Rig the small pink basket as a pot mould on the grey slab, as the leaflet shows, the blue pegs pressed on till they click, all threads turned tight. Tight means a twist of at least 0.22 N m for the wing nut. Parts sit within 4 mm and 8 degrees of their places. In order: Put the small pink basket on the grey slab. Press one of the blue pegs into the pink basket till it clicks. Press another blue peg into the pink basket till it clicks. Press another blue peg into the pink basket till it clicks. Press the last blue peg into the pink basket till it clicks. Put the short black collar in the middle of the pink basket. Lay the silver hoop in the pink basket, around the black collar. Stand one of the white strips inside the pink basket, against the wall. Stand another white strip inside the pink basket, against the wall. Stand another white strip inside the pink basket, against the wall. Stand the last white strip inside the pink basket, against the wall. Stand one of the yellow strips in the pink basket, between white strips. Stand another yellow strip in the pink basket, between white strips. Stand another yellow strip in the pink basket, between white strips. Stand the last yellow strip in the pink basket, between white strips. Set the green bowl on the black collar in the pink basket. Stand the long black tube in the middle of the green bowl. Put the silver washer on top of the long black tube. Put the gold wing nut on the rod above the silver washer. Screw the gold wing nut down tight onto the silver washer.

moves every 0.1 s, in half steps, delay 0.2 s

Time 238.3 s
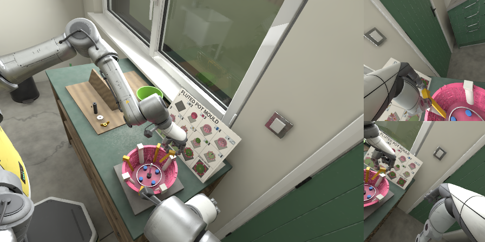C544 R530634293500600500579500561104t509490633i525612635m506613635r489613631e462587205 L524662363498600500401498513010t516467634i517431635m507452568r488453560e428586420

L513572485499508496500t504465485e527556488
L503566500t504465485
L498548504t504465485
L497530503t504465485
L496514501t504465485
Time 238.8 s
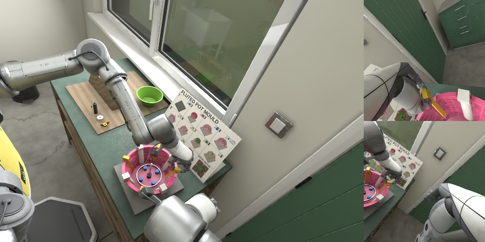C544 R530634293500600500579500561104t509490633i525612635m506613635r489613631e462587205 L531677355499600500402499521010t516467634i517431635m507452568r488453560e437598411

L497504503t504465485
Lt503465485
Lt503465485
L497498500t503465485
Lt503465485
